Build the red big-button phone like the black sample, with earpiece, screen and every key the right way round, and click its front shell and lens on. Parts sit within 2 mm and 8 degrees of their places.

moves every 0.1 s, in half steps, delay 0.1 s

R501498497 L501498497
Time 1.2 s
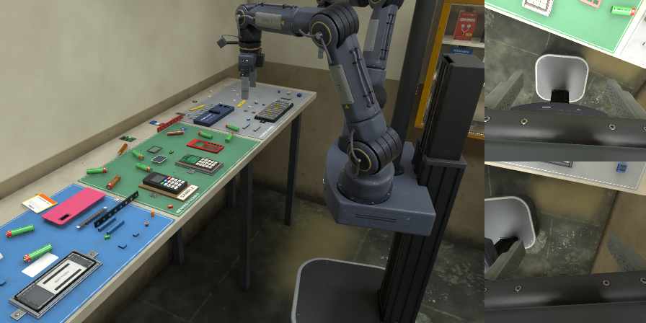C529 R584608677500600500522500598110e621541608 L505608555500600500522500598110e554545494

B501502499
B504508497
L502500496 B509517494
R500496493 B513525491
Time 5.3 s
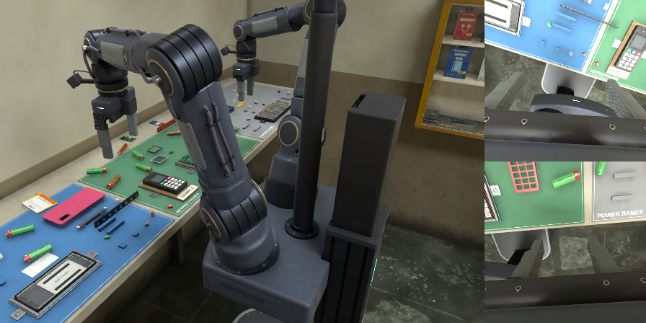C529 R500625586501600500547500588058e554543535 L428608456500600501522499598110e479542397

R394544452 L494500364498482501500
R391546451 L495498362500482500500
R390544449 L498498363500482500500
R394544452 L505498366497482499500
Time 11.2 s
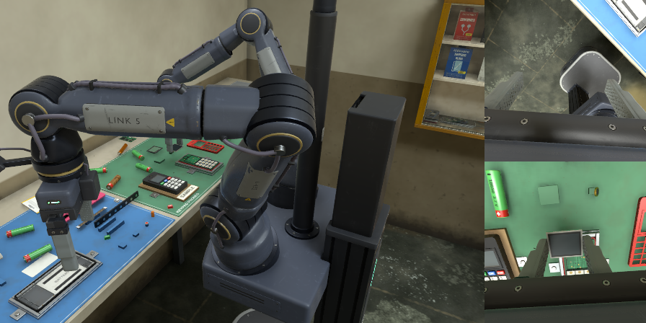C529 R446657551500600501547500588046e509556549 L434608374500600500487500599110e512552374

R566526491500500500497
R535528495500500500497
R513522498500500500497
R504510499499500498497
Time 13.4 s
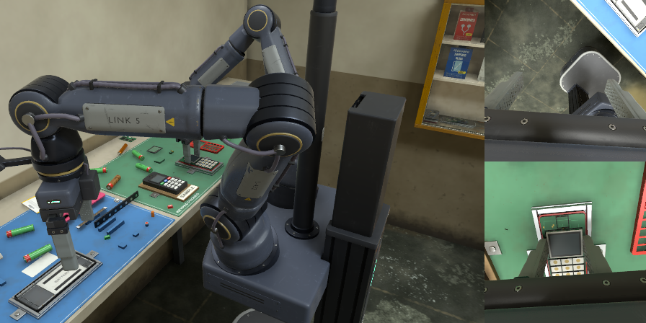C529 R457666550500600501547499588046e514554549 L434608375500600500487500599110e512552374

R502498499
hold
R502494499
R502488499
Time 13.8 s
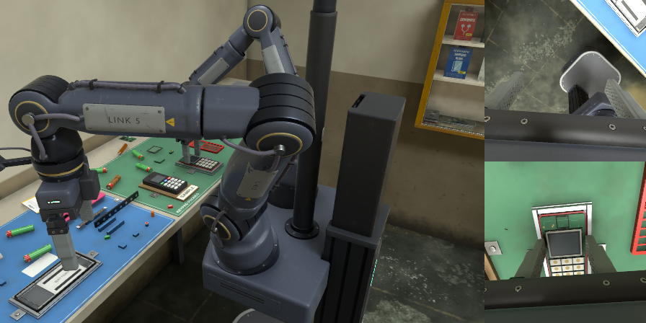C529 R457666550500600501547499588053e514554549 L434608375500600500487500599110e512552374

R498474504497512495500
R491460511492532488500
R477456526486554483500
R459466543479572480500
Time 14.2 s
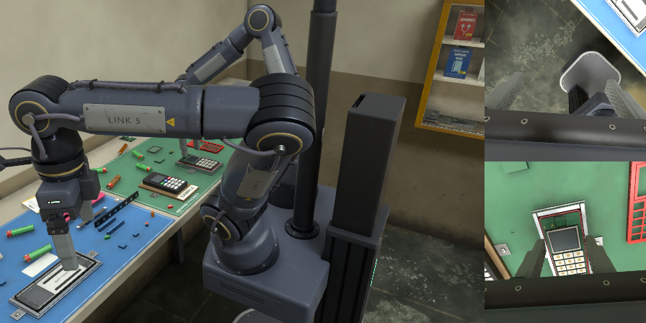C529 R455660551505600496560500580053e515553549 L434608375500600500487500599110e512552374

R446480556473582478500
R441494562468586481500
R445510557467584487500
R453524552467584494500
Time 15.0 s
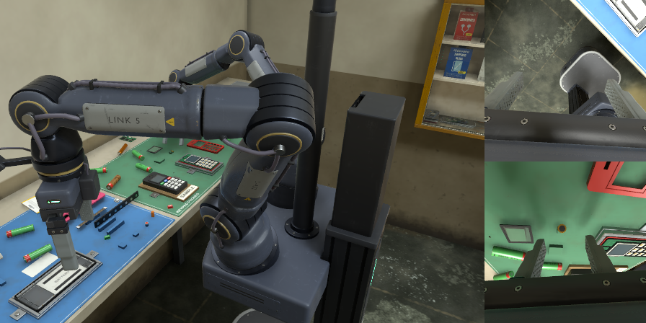C529 R437664571484584448596500471053e503574565 L434608375500600500487500599110e512552374

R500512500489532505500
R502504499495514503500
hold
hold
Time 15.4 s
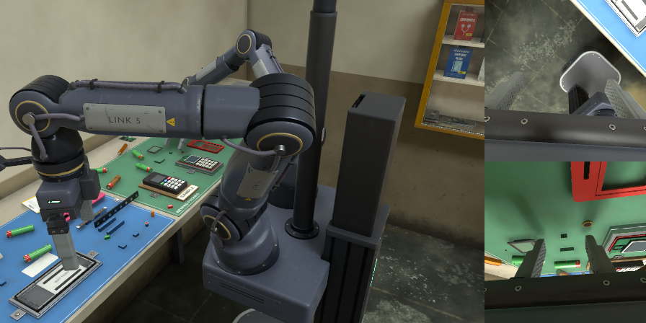C529 R437666571470579446587500451053e509575569 L434608375500600500487500599110e512552374

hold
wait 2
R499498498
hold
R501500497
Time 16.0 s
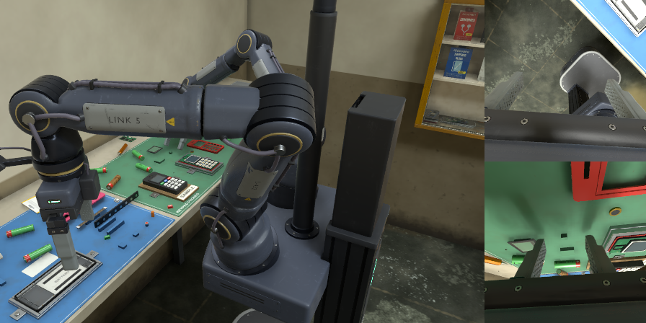C529 R436666571470579446587500451053e509575569 L434608375500600500487500599110e512552374

hold
hold
R503482501500500500538
R503464501
R502444499
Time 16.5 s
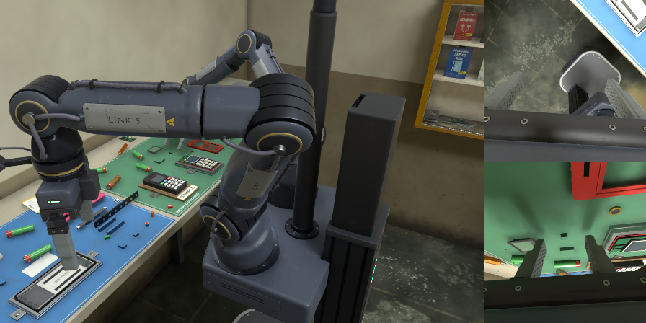C529 R436665571470579446587500451053e509574569 L434608375500600500487500599110e512552374

R502434499
R502442499
R502462499
R502482499
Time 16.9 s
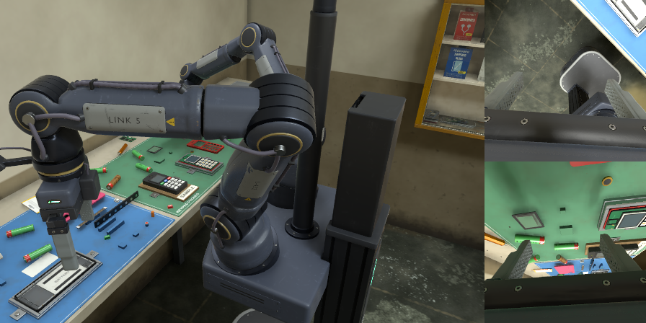C529 R436653571470579447587500451091e512568566 L434608375500600500487500599110e512552374

hold
hold
hold
R507500500508478497497
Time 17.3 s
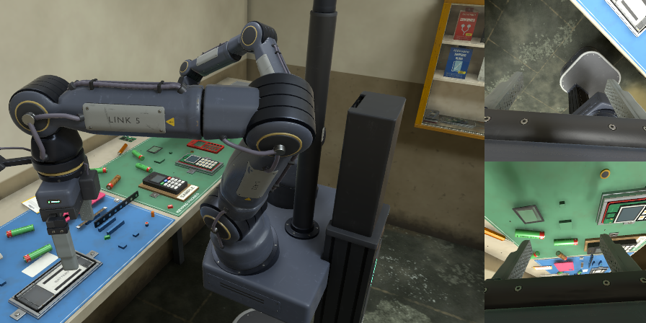C529 R436651570470579446587500451091e512568565 L434608375500600500487500599110e512552374

R517504500517454493497
R529508500527434494500
R544512501533422495500
R560520502538416498497
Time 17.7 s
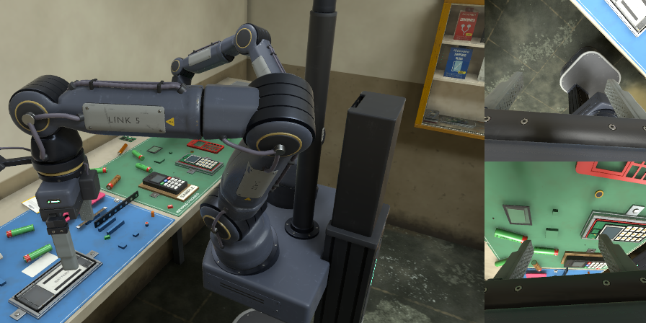C529 R441652571492587452599501486088e508569564 L434608375500600500487500599110e512552374

R563528503537416504500
R553538503536414509497
R536546502532416515500
R520544501530414518497
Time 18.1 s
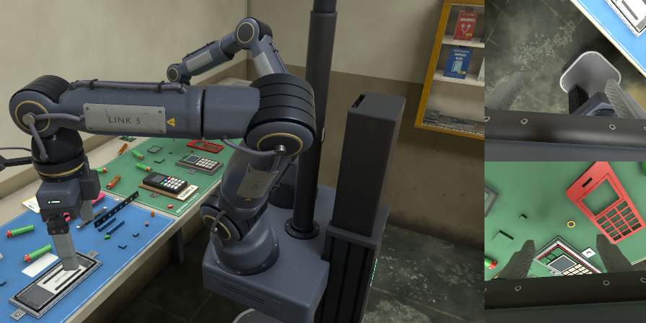C529 R452659571511597479588501547082e508564559 L434608375500600500487500599110e512552374

R510536500525418522500
R504524499518436519497e524488500
R503514501511456516500
R502506499506478508497
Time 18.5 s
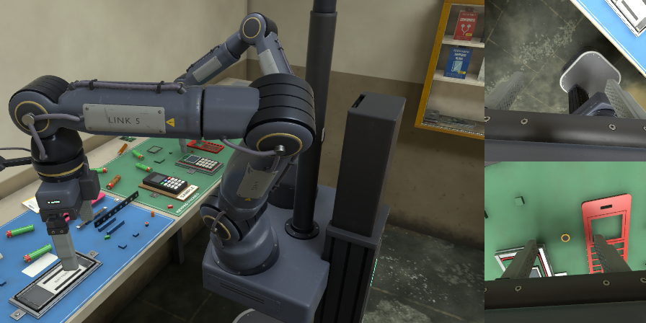C529 R454667571503600499552500586076e512560557 L434608375500600500487500599110e512552374

hold
R502498499500500500497
hold
R503500501498502501497
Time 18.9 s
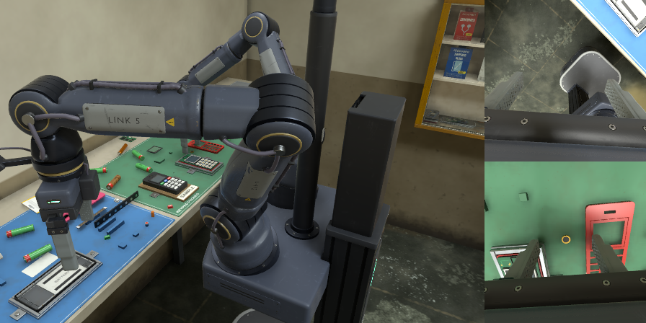C529 R454667571500600501546499589070e514560557 L434608375500600500487500599110e512552374

hold
R502498499500500500497
R502498499
R502498499500500500497
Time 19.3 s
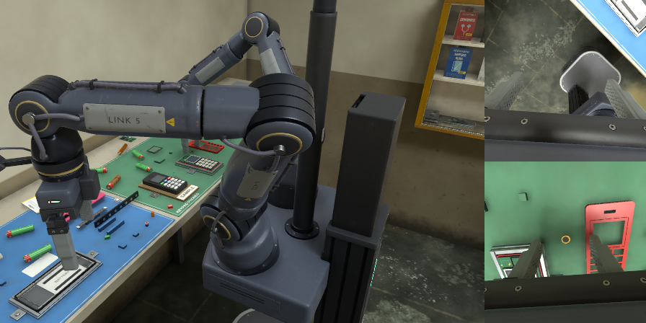C529 R454667571500600500546500589064e514560557 L434608375500600500487500599110e512552374

hold
R503500501500500500497
hold
R503498501500500500497
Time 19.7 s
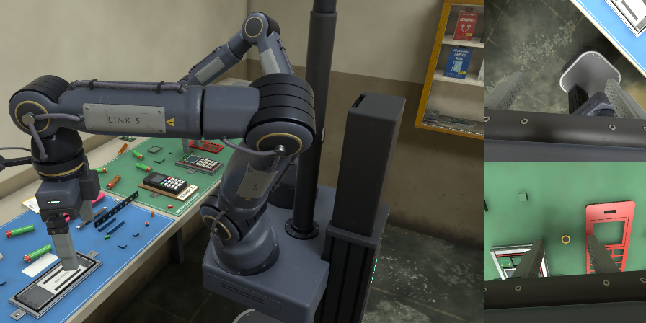C529 R454667571500600500546500589058e514560557 L434608375500600500487500599110e512552374

R502498499
R502498499500500500497
hold
R502498499500500500497
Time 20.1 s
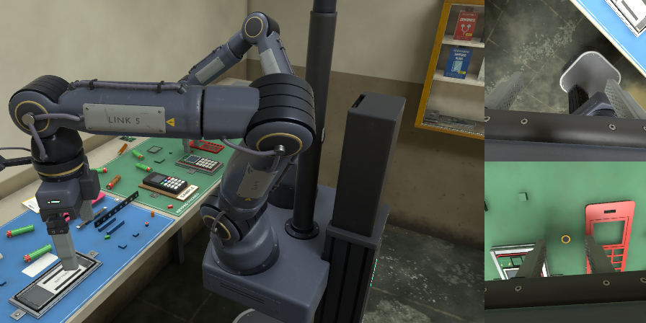C529 R454667571500600500546500589052e514560557 L434608375500600500487500599110e512552374

hold
R501498502500500500497
hold
R503500501500500500497
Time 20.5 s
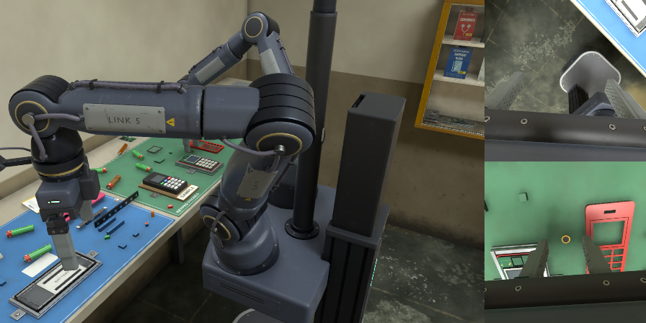C529 R454667571500600500546500589046e514560557 L434608375500600500487500599110e512552374

hold
R502504499501500502497
R502512499
R502516499500500500497
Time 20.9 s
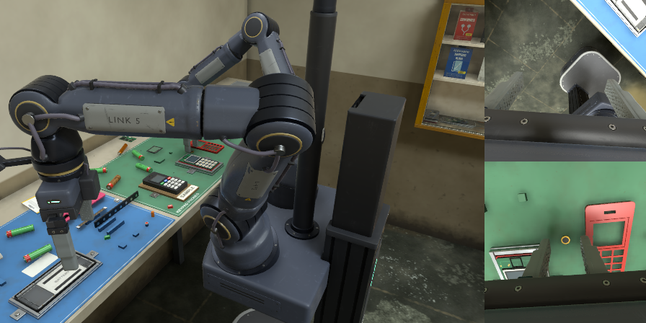C529 R454668571500600500546500589040e513560557 L434608375500600500487500599110e512552374

R503516501
R503510501500500500497
hold
R502500499500500500497
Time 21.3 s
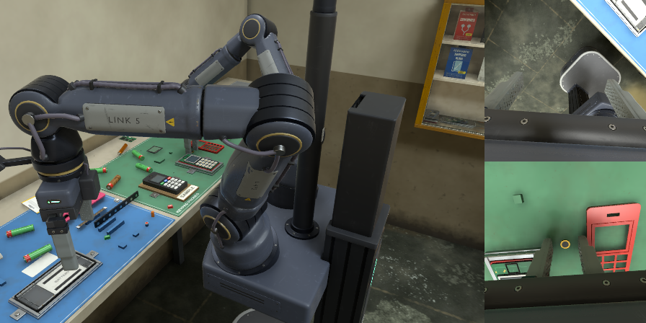C529 R454671572500600500546500589034e512561558 L434608375500600500487500599110e512552374

hold
R502500499500500500497
hold
R503500501500500500497
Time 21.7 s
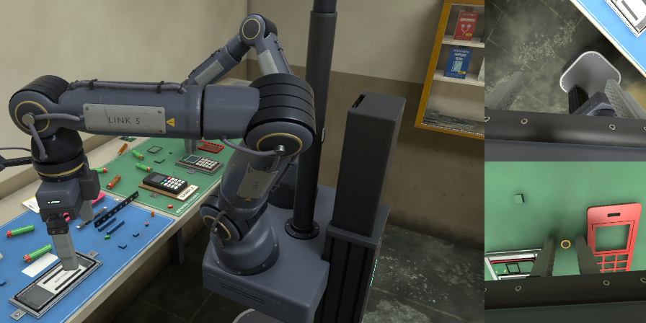C529 R454671571500600500546500589028e512561558 L434608375500600500487500599110e512552374

hold
R503500501500500500497
hold
R503500501500500500497
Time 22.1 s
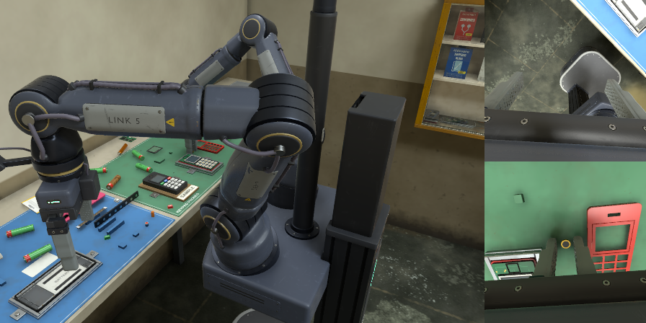C529 R454671571500600500546500589022e512561558 L434608375500600500487500599110e512552374

hold
R503500501500500500497
hold
R502500499500500500497
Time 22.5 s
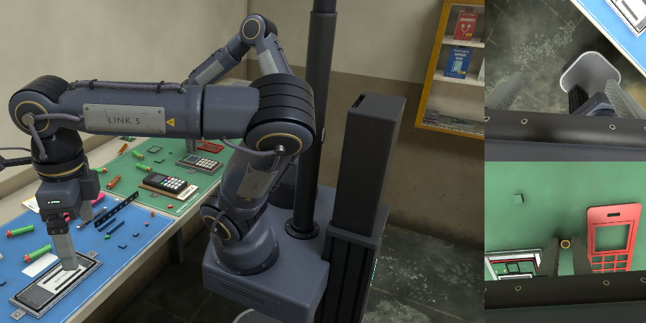C529 R454671571500600500546500589016e512561558 L434608375500600500487500599110e512552374

hold
R502494499500500500497
R502476499
R499452491500500500497
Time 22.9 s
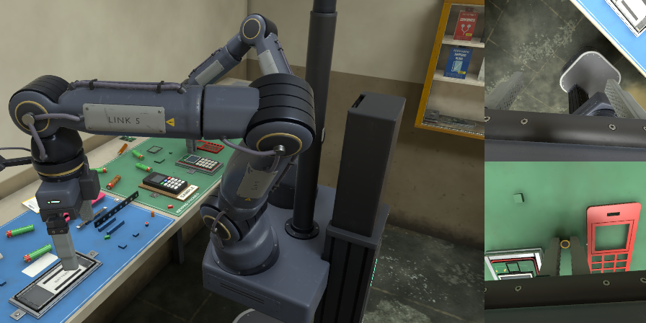C529 R454670571500600500546500589013e512561558 L434608375500600500487500599110e512552374

R495428465
R489428437
R487470417
R486512420
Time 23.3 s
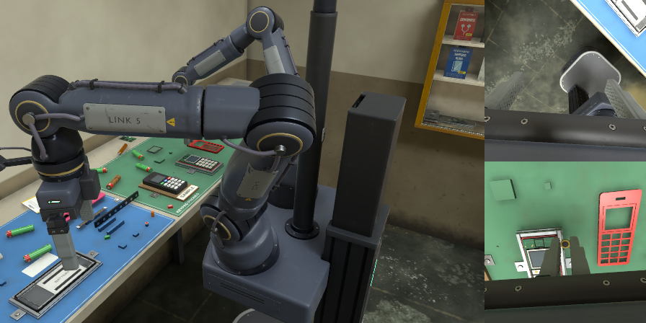C529 R452657562500600500546500589012e516555553 L434608375500600500487500599110e512552374

R492534450
R498530482
R502518496
hold
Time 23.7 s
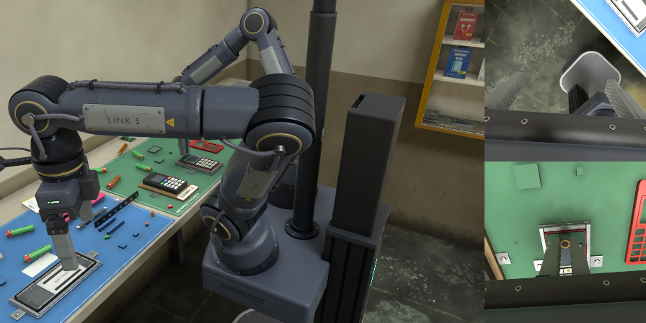C529 R450663553501600500546500589012e512556550 L434608375500600500487500599110e512552374

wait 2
R501498502
R501500502
R503506501
R502510499
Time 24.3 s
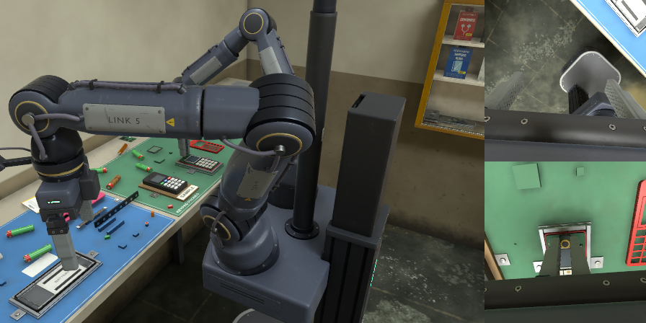C529 R450664553500600500546500589012e511556551 L434608375500600500487500599110e512552374

R502510499
R502508499
hold
hold
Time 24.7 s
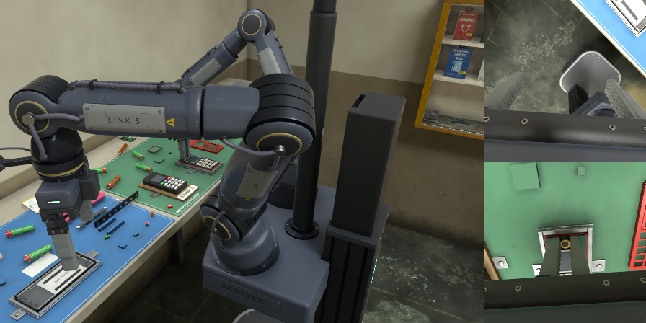C529 R450666553500600500546500589012e510557551 L434608375500600500487500599110e512552374

hold
hold
R503500501500500500507
hold
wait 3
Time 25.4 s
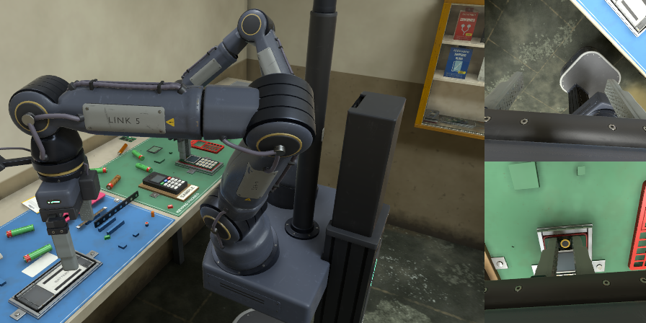C529 R450666553500600500546500589019e510557551 L434608375500600500487500599110e512552374

R503484501
R506466505
R521456534501514502500
R543456570501532502500
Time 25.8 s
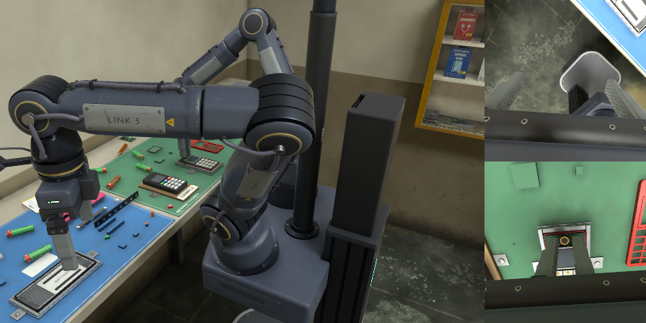C529 R451663554500600500546500589019e512556551 L434608375500600500487500599110e512552374

R560468597500552500500
R569482611500566500500
R571494614500574500500
R572498615500576500500
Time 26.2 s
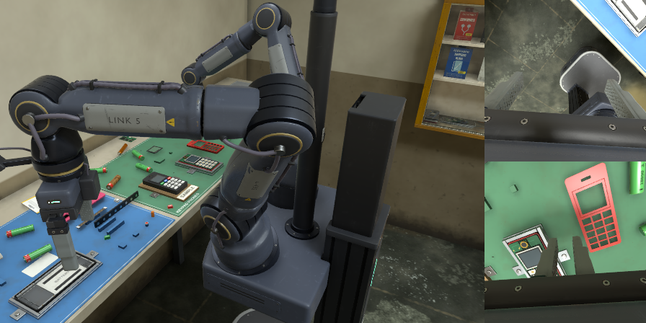C529 R462656572500600500574500567019e522552551 L434608375500600500487500599110e512552374

R570498617500576500500e523508523
R569498615500576500500
R571500614500576500500
R571500614502574499500
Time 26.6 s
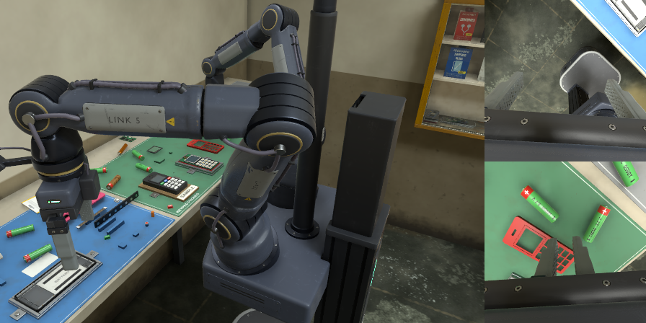C529 R477656597500600500599500517019e527554556 L434608375500600500487500599110e512552374

R570498612502574499500
R570498617502576499500
R571502614501576502500
R570508612501574502500
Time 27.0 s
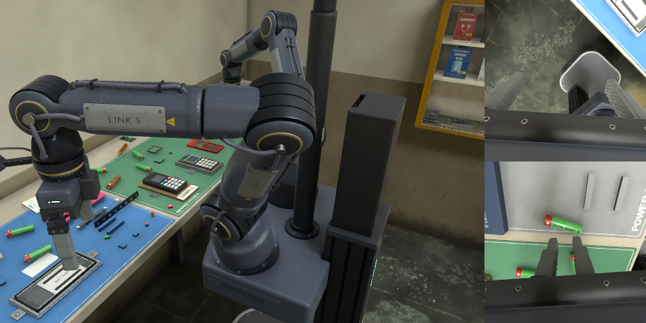C529 R492656622500600500592500462019e527560563 L434608375500600500487500599110e512552374

R563522602502576499500
R551540584502574499500
R531546552500560500500
R515538521501542502500
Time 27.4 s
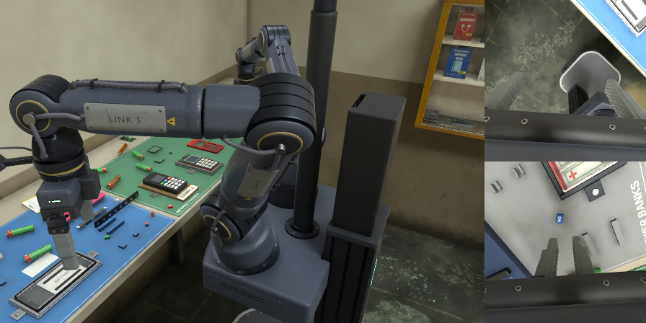C529 R505661643500600500558500418019e525572574 L434608375500600500487500599110e512552374

R505522504503524501500
R502508499
hold
R501498497500500500500
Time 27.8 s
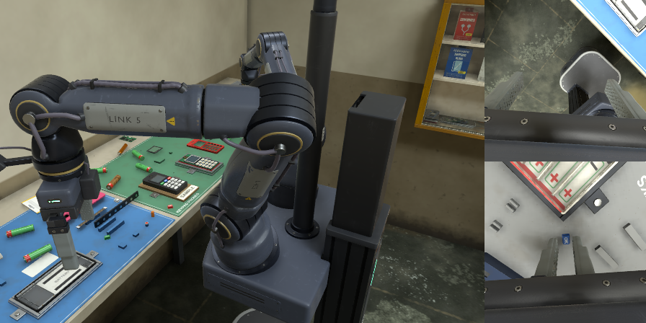C529 R507666646500600500539500408019e524576576 L434608375500600500487500599110e512552374

R501498497
hold
R501504497
R501510497
R501514497
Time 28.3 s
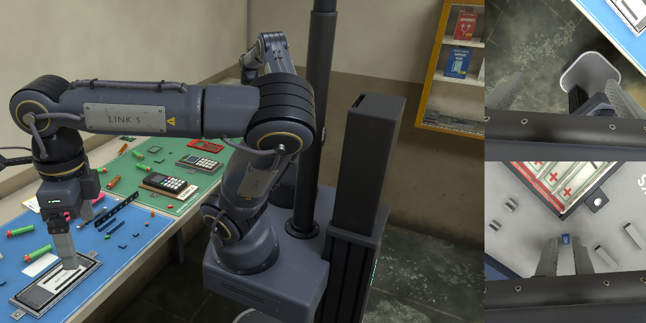C529 R507667646500600500539500408019e524576576 L434608375500600500487500599110e512552374

R502512499
R502508499
hold
hold
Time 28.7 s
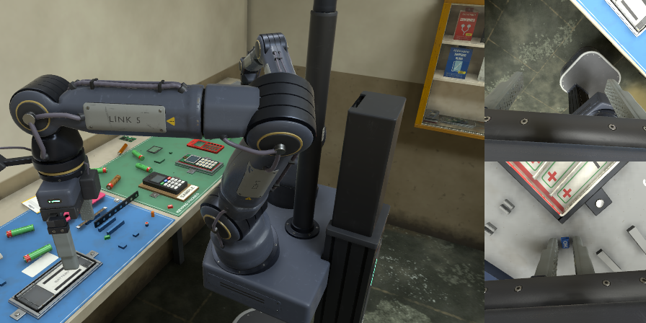C529 R507670646500600500539500408019e523577577 L434608375500600500487500599110e512552374

hold
R502498499500500500497
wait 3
R502498499500500500497
hold
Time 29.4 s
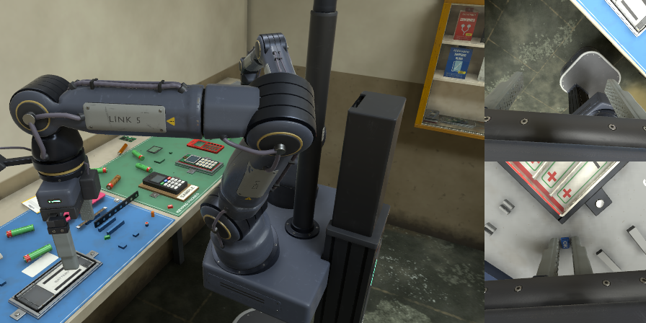C529 R507670646500600500539500408016e523578577 L434608375500600500487500599110e512552374

R502498499500500500497
hold
R501494497
R501482497
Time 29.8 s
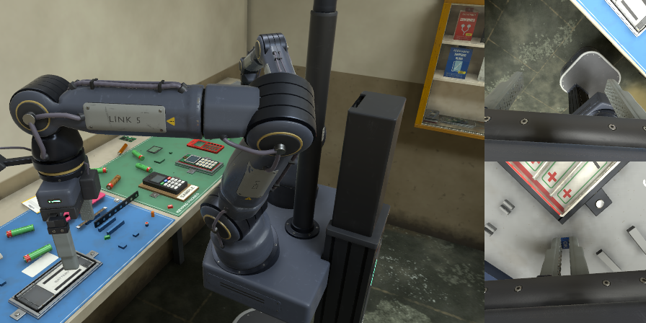C529 R507670646500600500539500408010e523578577 L434608375500600500487500599110e512552374

R499466491500494500500
R490444475500470500500
R480438450500444500503
R470450424500418500500
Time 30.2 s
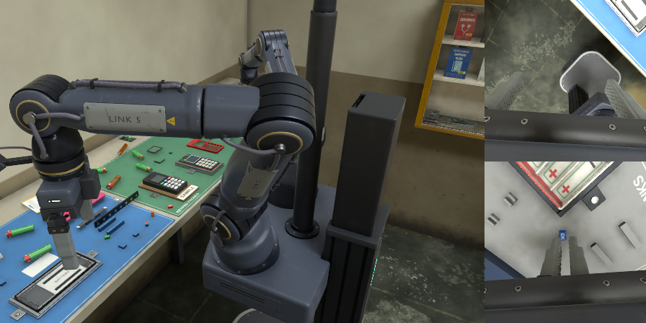C529 R506663644500600500548500412010e524573574 L434608375500600500487500599110e512552374

R462470405500404500500e529438451
R457484396500398500500
R457492396500396500497
R456498394500396500500
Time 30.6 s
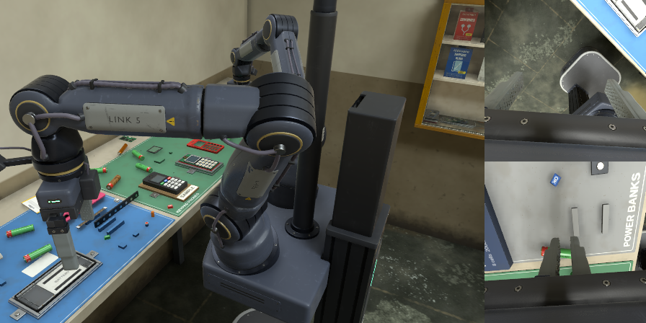C529 R498656625500600501592500460013e530560564 L434608375500600500487500599110e512552374

R457500396498398501500
R459500397497398499500
R457498399499398498500
R457498396500398500500
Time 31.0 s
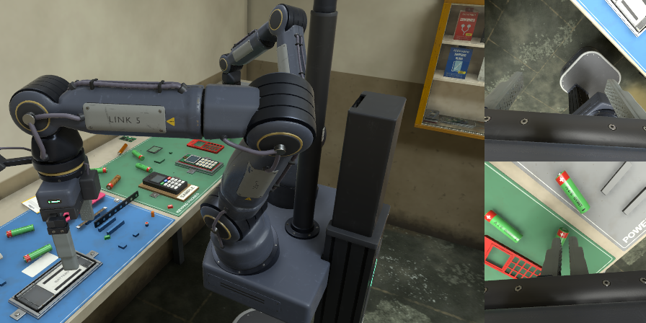C529 R488656603500600500594500535010e533553556 L434608375500600500487500599110e512552374

R457498396500396500500
R459498397500398500503
R459500397497398499503
R459500397497398499503
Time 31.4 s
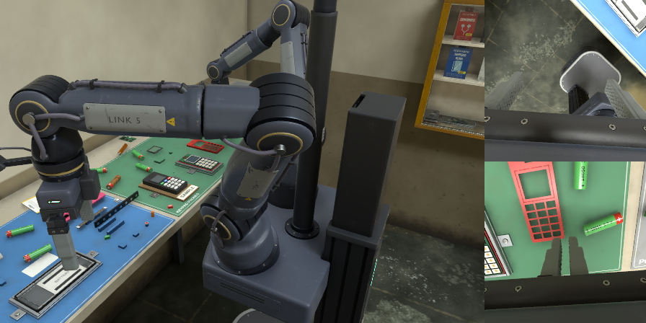C529 R479656581500600501543499590010e535550552 L434608375500600500487500599110e512552374

R457502399500398500497
R456504397500396500500
R460510403500396500500
R469520419498398501500e468518517
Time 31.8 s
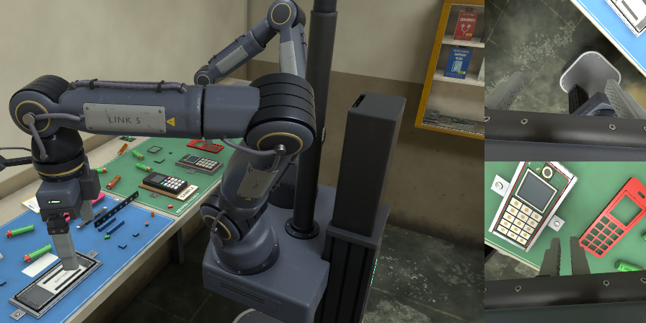C529 R469656559500600501468499595013e531550551 L434608375500600500487500599110e512552374

R478526443498406501500
R488526469498426501500
R497520488500454500500
R501512497500478500500
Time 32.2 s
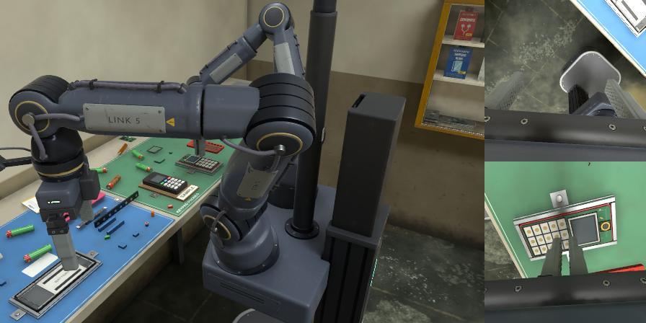C529 R464661546500600500416500555009e525554554 L434608375500600500487500599110e512552374

R502504499500494500503
R503500501500500500503
R503498501500502500503
R501498502500502500503
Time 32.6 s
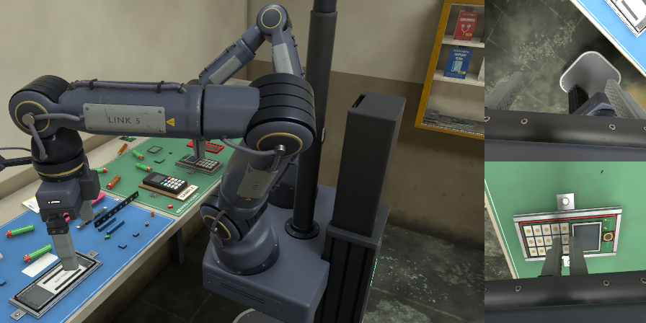C529 R464663546500600500411500546009e523555555 L434608375500600500487500599110e512552374

R501498502500500500503
R503500501500500500497
R502500499
hold
hold
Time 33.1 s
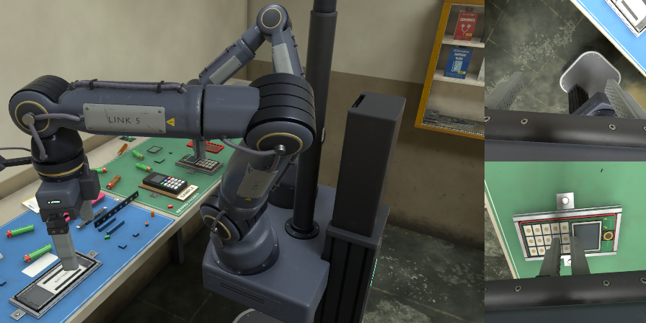C529 R464663546500600500411500546012e523555555 L434608375500600500487500599110e512552374

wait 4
R503498501
hold
R503500501
hold
hold
R505482507498500501511
R510466518
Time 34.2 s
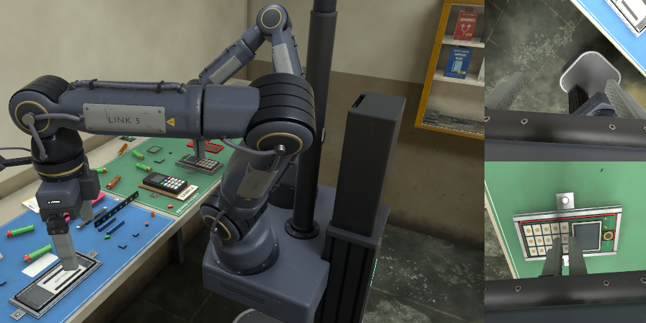C529 R464663546500600500411500546008e523555555 L434608375500600500487500599110e512552374

R523466552500506500500
R541474591500514500500
R549484614500520500500
R553492624500524500500
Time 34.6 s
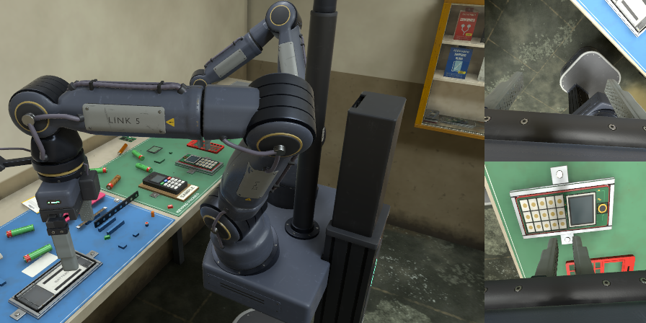C529 R468657556500600500414500551019e532552554 L434608375500600500487500599110e512552374

R553498619500524500500
R554498621502526499500
R553500624502528499500
R551500620500526500500
